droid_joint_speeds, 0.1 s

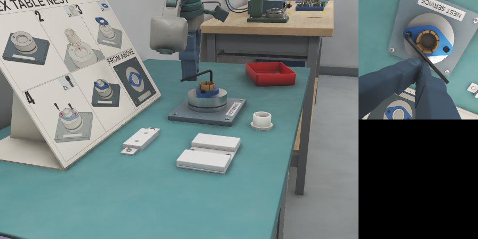R joints -23 51 93 -14 36 7, 597 197 84, 7 -13 -99, -45 88 -14, 0. Torso joints 315. Camera 19 829 297, 65 -67 -35, -72 -69 -2

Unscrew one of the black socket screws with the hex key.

[0.04, -0.28, 0.67, -0.23, -0.37, 0.28, 1.00, 0.000]
